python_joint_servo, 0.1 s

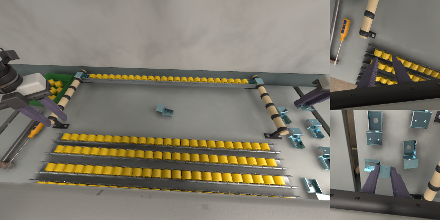R joints 71 61 -71 47 83 -76 -12, 540 -605 63, 18 -2 -98, 7 100 0, 33. L joints 75 85 -73 119 90 -92 -117, 360 398 138, 1 0 -100, 49 -87 0, 40. Torso joints 385. Base. Head 3 54. Camera 143 3 524, 58 3 -81, 5 -100 0
right.servo_j([1.244, 1.063, -1.233, 0.817, 1.456, -1.321, -0.202])
right.gripper.move(0.033)
left.servo_j([1.304, 1.479, -1.266, 2.072, 1.564, -1.611, -2.038])
left.gripper.move(0.040)
torso.move(0.385)
base.move(0.000, 0.000, 0.000)
head.move(0.050, 0.949)

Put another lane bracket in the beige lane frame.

right.servo_j([1.267, 1.158, -1.216, 1.100, 1.439, -1.402, -0.072])
right.gripper.move(0.000)
head.move(0.052, 0.949)
